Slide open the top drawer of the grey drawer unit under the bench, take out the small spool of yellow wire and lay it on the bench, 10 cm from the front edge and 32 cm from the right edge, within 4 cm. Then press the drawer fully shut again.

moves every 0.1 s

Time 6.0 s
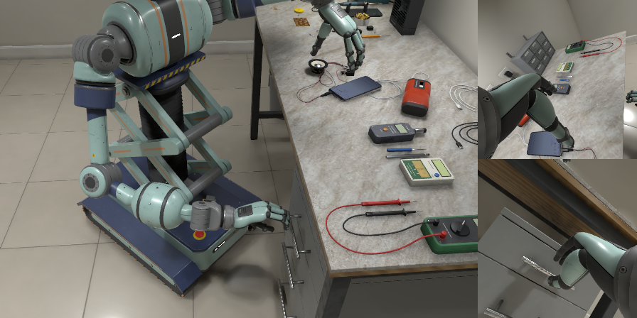C541 R531724442571571506570429506034t515522624i521572625m504571625r488572622e403706467 L563626498501600500423501564096t515512623i521394624m504394625r487393622e559610589

hold
R507505501
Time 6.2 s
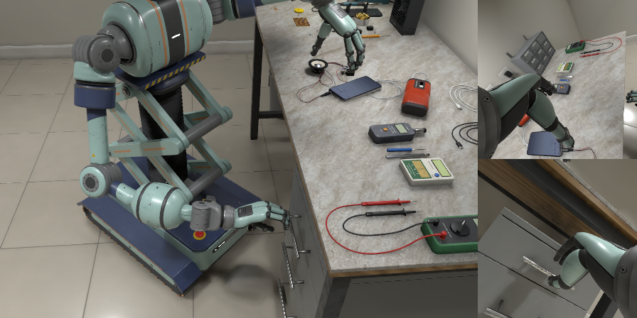C541 R531724442571571506570429506034t515522624i521572625m504571625r488572622e403706467 L563626498501600500423501564096t515512623i521394624m504394625r487393622e559610589

R516511502t500501500i500498500m500498500r500498500
R520514502t500504500i500495500m500495500r500495500
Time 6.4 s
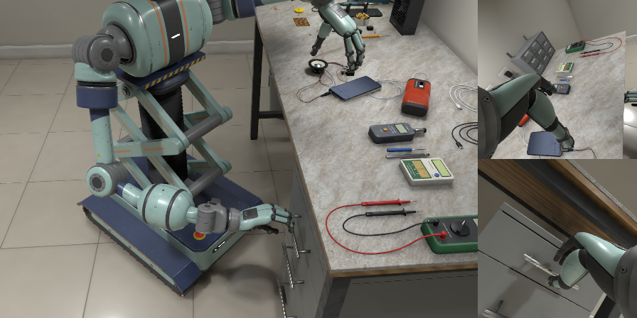C541 R534726443571570506570429506034t515522624i521571625m504571625r488571622e407707468 L563626498501600500423501564096t515512623i521394624m504394625r487393622e559610589

R520515502500499500500i500495500m500495500r500495500
R517512502t500504500i500495500m500495500r500495500
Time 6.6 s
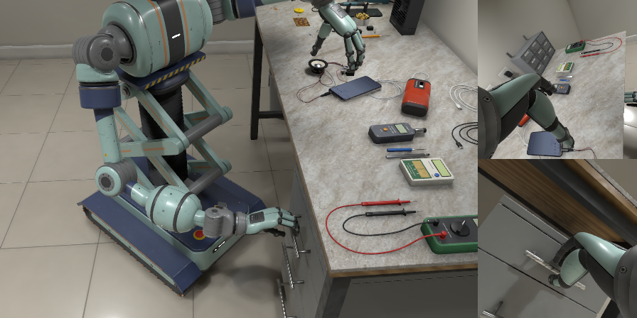C541 R540731443571570507570429507026t515526624i521567625m504566625r488567622e413707470 L563626498501600500423501564096t515512623i521394624m504394625r487393622e559610589

R513508502t500504500i500495500m500495500r500495500
R506504501t500504500i500495500m500495500r500495500
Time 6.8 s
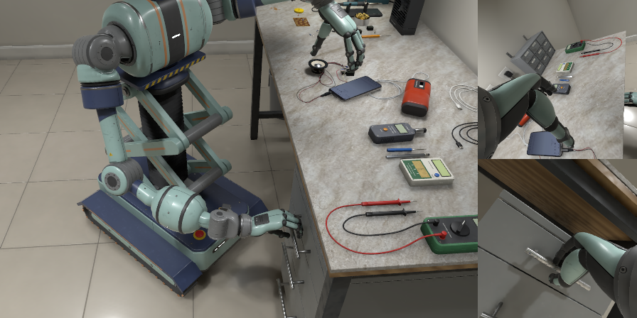C541 R542732443571570507570429507021t515528624i521564626m504563625r488564622e417707471 L563626498501600500423501564096t515512623i521394624m504394625r487393622e559610589

Rt500504500i500495500m500495500r500495500
Rt500504500i500495500m500495500r500495500
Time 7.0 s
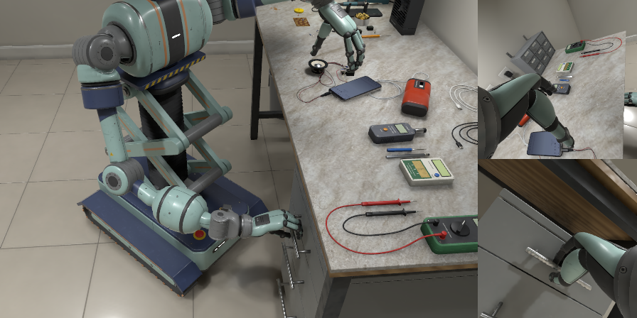C541 R542732443571570507570429507016t515530624i521561626m504560625r488561622e418707472 L563626498501600500423501564096t515512623i521394624m504394625r487393622e559610589

Rt500504500i500495500m500495500r500495500
Rt500504500i500494500m500495500r500495500
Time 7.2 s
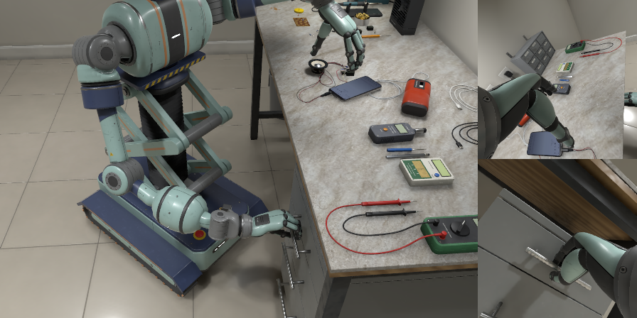C541 R542732443571570507570429507010t515533624i521558626m504557626r488558622e418707471 L563626498501600500423501564096t515512623i521394624m504394625r487393622e559610589

Rt500504500i500494500m500495500r500494500
Rt500504500i500494500m500494500r500500499
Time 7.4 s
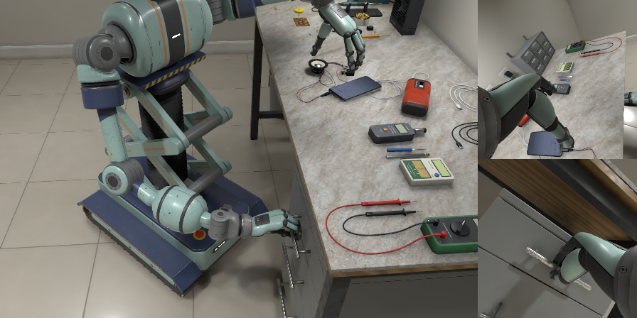C541 R543732443571570507570429507006t516535624i521555626m504555626r487556623e418707471 L563626498501600500423501564096t515512623i521394624m504394625r487393622e559610589

Rt499504500i500498499m500499499
Rt500507498i500494498m500497498r500497499
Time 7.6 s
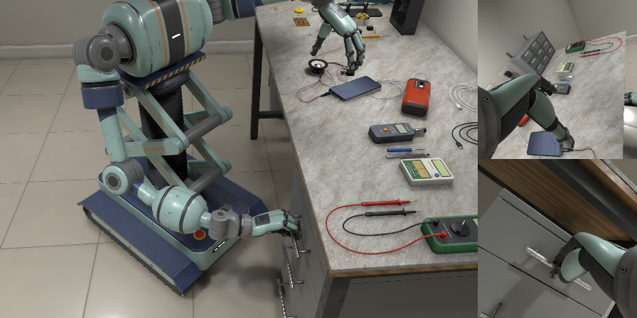C541 R543732443571570507570429507004t515536625i521555626m504555626r487558622e418707471 L563626498501600500423501564096t515512623i521394624m504394625r487393622e559610589

R493499500t502520492i499486494m500494496r500497499
R487498500t504531484i498479490m501489494r501495498
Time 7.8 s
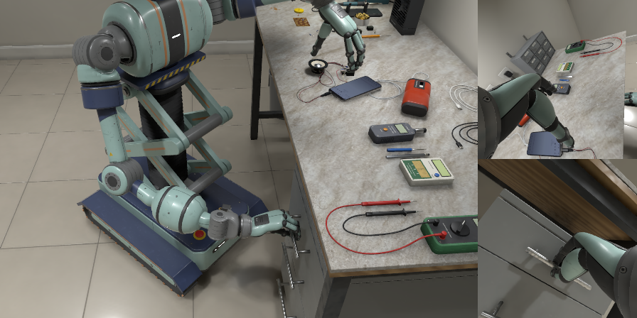C541 R542733443571571507570429507002t515538624i522555626m504555626r487558622e417708471 L563626498501600500423501564096t515512623i521394624m504394625r487393622e559610589

R479498499t504532483i498478489m501488494r501493497
R470497498t504532484i497476489m501487494r501494498
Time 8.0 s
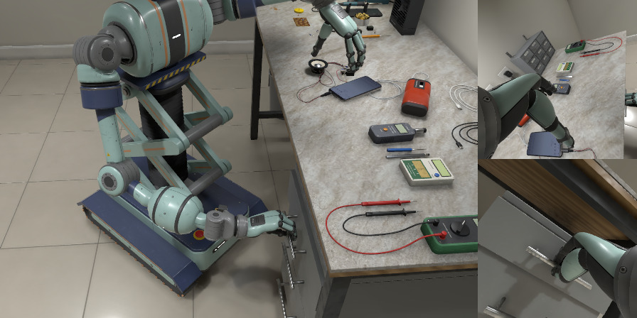C541 R538733443570571507570429507000t515540623i521554626m504554625r487557622e415708472 L563626498500600500423501564096t515512623i521394624m504394625r487393622e559610589

R463496497t504530484
R460495497r501495498
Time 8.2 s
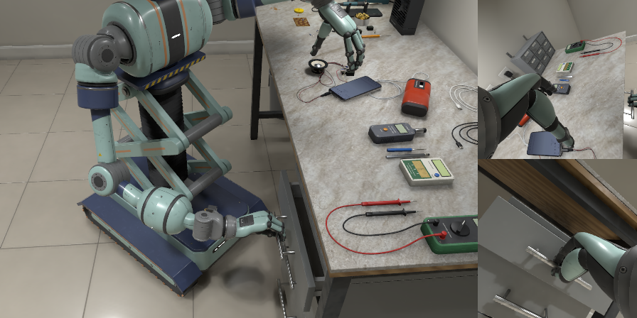C541 R530733442570571507570429507000t515539623i522553626m504552625r487557622e407709472 L563626498501600500423501564096t515512623i521394624m504394625r487393622e559610589

R456495497r501495498
R452495496
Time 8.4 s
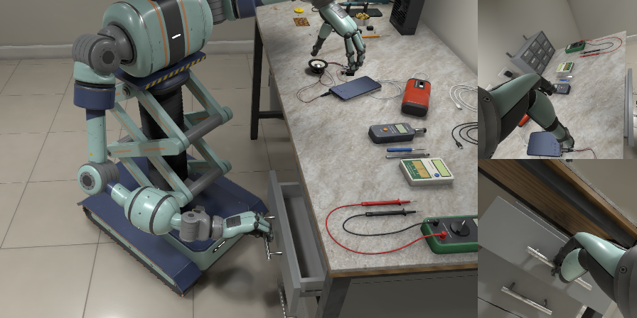C541 R520733441570571507571429507000t515539623i522553626m504552625r488556622e399709472 L563626498500600500423501564096t515512623i521394624m504394625r487393622e559610589

R448495496500500500500
R447495496
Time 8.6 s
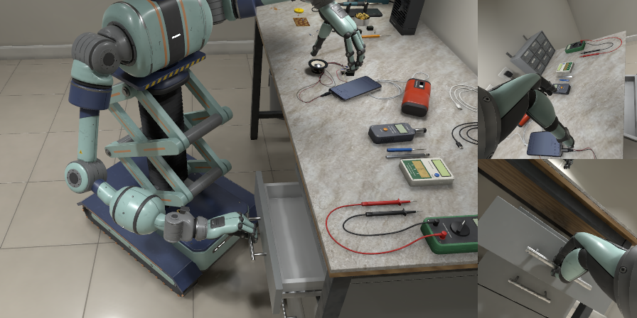C541 R509733440570571507571430507000t515538623i522553626m504552625r488556622e390709474 L563626498501600500423501564096t515512623i521394624m504394625r487393622e559610589

R447495496
R447495497
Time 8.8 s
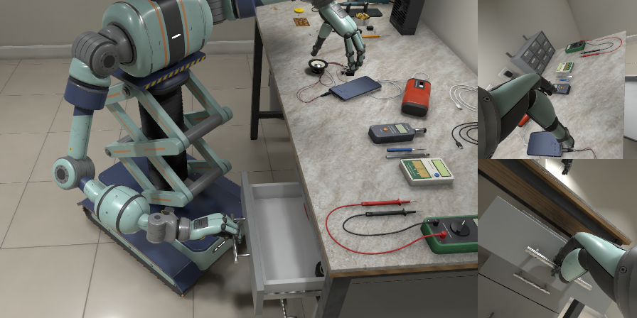C541 R498733439570571507571430507000t515538623i522553626m504552625r488556622e381708476 L563626498501600500423501564096t515512623i521394624m504394625r487393622e559610589

R447494497
R447494497
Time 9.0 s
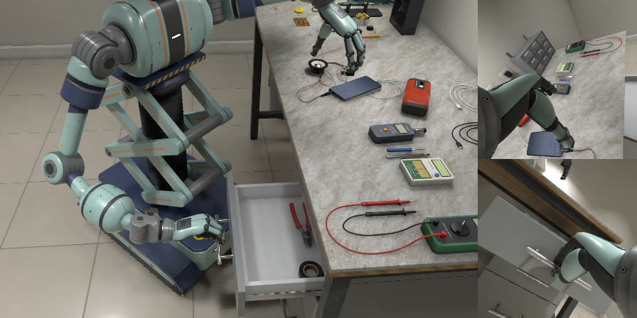C541 R487733438570571507571430507000t515538624i522552626m504552625r488556621e373706479 L563626498501600500423501564096t515512623i521394624m504394625r487393622e559610589

R448494497
R448494497
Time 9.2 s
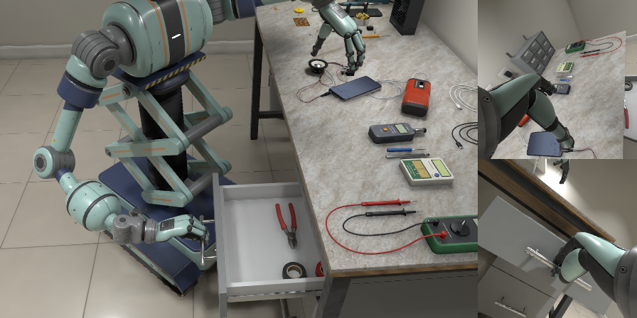C541 R476733437570571507571430507000t515538624i522552626m504551625r488556621e366704482 L563626498501600500423501564096t515512623i521394624m504394625r487393622e559610589

R447494497
R447494497
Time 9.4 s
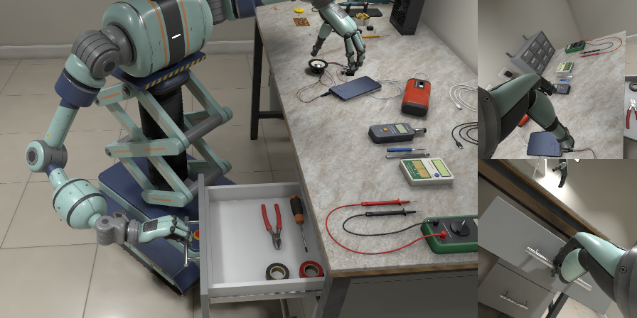C541 R465733436570571506571430507000t515537624i522552626m504551625r488556621e359702485 L563626498501600500423501564096t515512623i521394624m504394625r487393622e559610589

R448494497501499498500
R449495496
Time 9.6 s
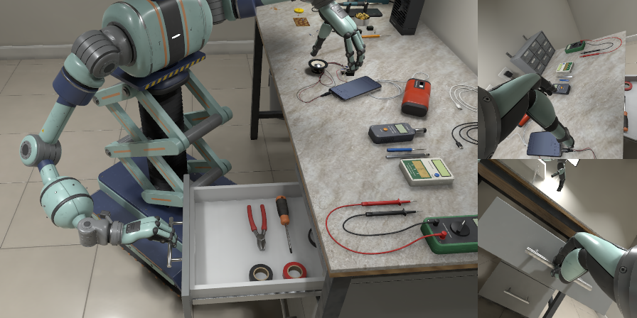C541 R454733435571570507570429507000t515537624i522552625m504551625r488555621e354700489 L563626498501600500423501564096t515512623i521394624m504394625r487393622e559610589

R452495497500499498500
R457496497500499497500
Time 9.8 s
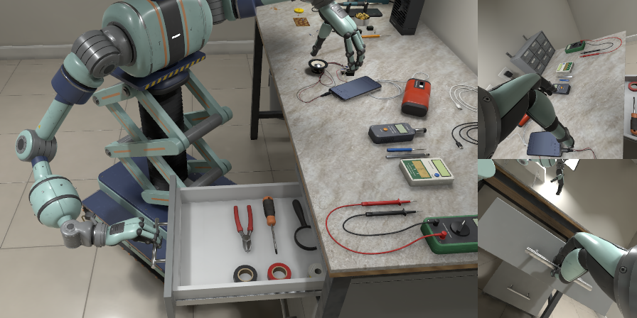C541 R444733434571569508569428507000t515537624i522552625m504551625r488555621e351698491 L563626498501600500423501564096t515512623i521394624m504394625r487393622e559610589

R464497497
R469497498
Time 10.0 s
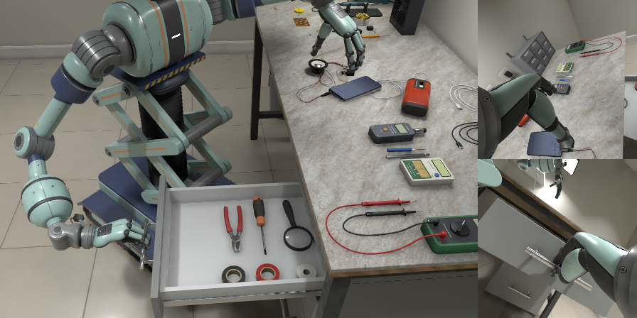C541 R437733433573568508568427507000t515537624i522552625m504551625r488555621e349697493 L563626498501600500423501564096t515512623i521394624m504394625r487393622e559610589

R475497499
R481497499
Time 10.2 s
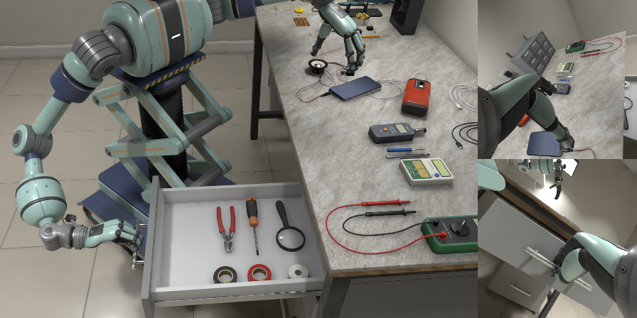C541 R434733433572568508568427507000t515537624i522552625m504551625r488555621e347696494 L563626498501600500423501564096t515512623i521394624m504394625r487393622e559610589

R489497500
hold
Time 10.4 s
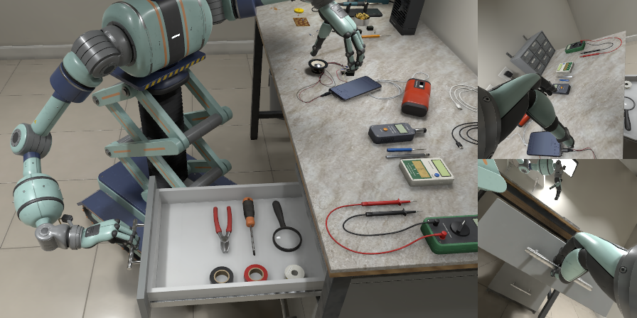C541 R431733433572568508568427507000t515538624i522552625m504551625r488555621e347696494 L563626498501600500423501564096t515512623i521394624m504394625r487393622e559610589

hold
hold
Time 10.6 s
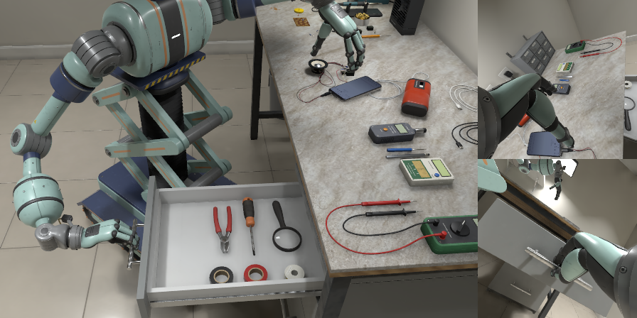C541 R431734433572568508568427507000t515538624i522552625m504551625r488555621e347696494 L563626498501600500423501564096t515512623i521394624m504394625r487393622e559610589

R499499501
hold
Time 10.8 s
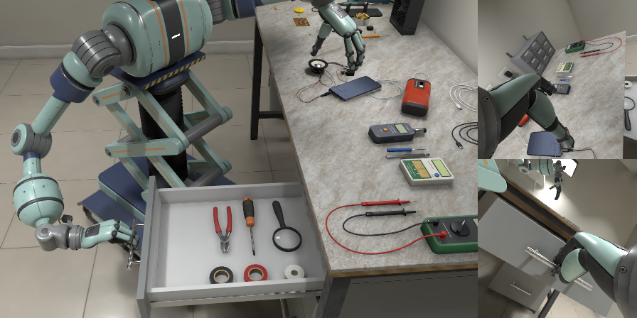C541 R431734433573568508568427507000t515538623i522552625m504551625r488555621e347696494 L563626498501600500423501564096t515512623i521394624m504394625r487393622e559610589

hold
hold
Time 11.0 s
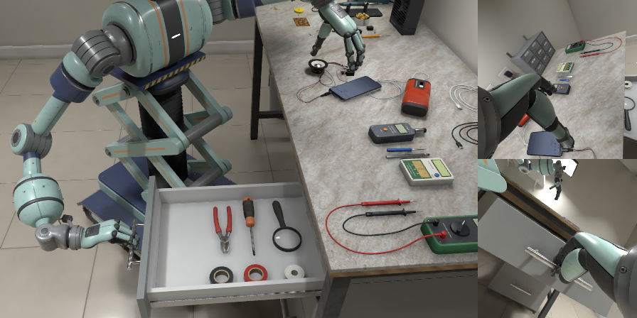C541 R431734433573568508568427507000t515538623i522552625m504551625r488555621e347696494 L563626498501600500423501564096t515512623i521394624m504394625r487393622e559610589

R499498501t502521491i498487494m500495497r500498499
R499497501t500504499i500498499m500499499r500499500
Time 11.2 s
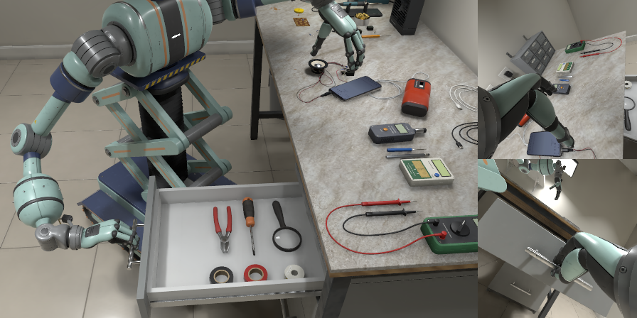C541 R431734433572568508568427507000t515537623i521552625m504551625r488555621e347696494 L563626498501600500423501564096t515512623i521394624m504394625r487393622e559610589

R498496500t500499500i500501500m500501500r500501500
hold
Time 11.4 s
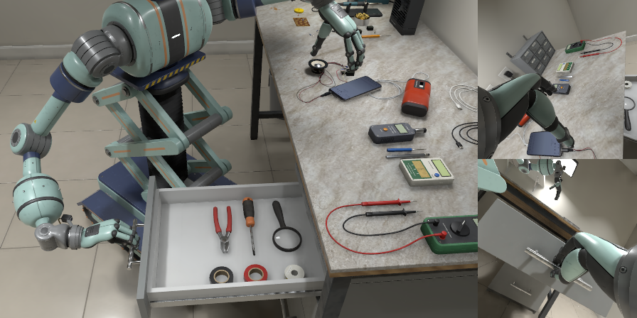C541 R431733433572568509568427507003t515535624i522554626m504552625r488556621e347695494 L563626498501600500423501564096t515512623i521394624m504394625r487393622e559610589

Rt500501500i500501500m500501500r500501500
Rt500501499r500502500
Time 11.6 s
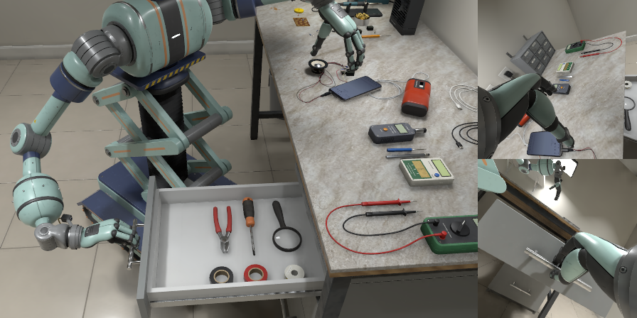C541 R431733433573568508568427507005t515534624i522554626m504553626r488556621e347695494 L563626498501600500423501564096t515512623i521394624m504394625r487393622e559610589

Rt500499499i500504500m500503499r500504500
Rt500494499i500512500m500510500r500508500
